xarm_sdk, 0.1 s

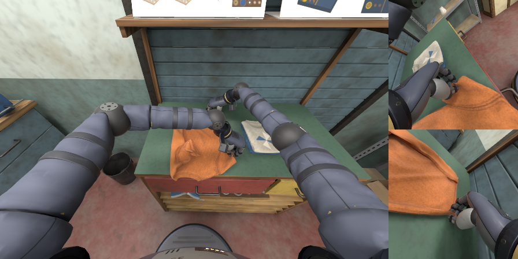R 730 -116 824, 16 1 -99, 30 95 6, 0, tips 16 43 122, 21 58 125, 4 58 125, -12 55 122, -27 57 109. L 447 -169 830, 0 4 -100, -2 100 4, 0, tips 16 -42 123, 21 -57 125, 4 -55 124, -12 -52 122, -28 -54 109. Base. Head 0 47. Camera 130 0 1333, 68 0 -73, 0 -100 0
right.set_servo_cartesian([730.1, -116.2, 823.9, 176.7, 8.4, 161.8])
right.set_gripper_position(3)
right.move_thumb(16.0, 42.6, 121.9)
right.move_index(20.9, 57.9, 124.6)
right.move_middle(3.7, 58.1, 124.6)
right.move_ring(-12.4, 54.8, 121.9)
right.move_little(-27.5, 57.0, 109.3)
left.set_servo_cartesian([447.4, -169.4, 829.8, 178.0, 0.0, -179.0])
left.set_gripper_position(0)
left.move_thumb(16.0, -42.1, 122.9)
left.move_index(20.6, -56.8, 125.4)
left.move_middle(4.3, -55.1, 124.5)
left.move_ring(-12.5, -51.7, 121.6)
left.move_little(-27.6, -53.6, 109.4)
base.move(0.0, 0.0, 0.0)
head.move(-0.1, 47.0)

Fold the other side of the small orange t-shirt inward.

right.set_servo_cartesian([730.5, -113.4, 834.7, 176.8, 9.2, 162.4])
right.set_gripper_position(0)
right.move_thumb(16.0, 42.9, 122.7)
right.move_index(20.8, 55.9, 123.6)
right.move_middle(3.8, 58.2, 124.9)
right.move_ring(-12.4, 54.7, 121.9)
right.move_little(-27.5, 56.0, 109.3)
left.set_servo_cartesian([446.6, -172.5, 846.6, 178.0, 0.0, -179.0])
left.move_thumb(16.9, -54.5, 117.8)
left.move_index(20.0, -47.5, 122.2)
left.move_middle(4.6, -52.6, 123.5)
left.move_ring(-12.5, -51.4, 121.6)
left.move_little(-27.5, -53.6, 109.4)
base.move(-0.2, 0.0, 0.0)
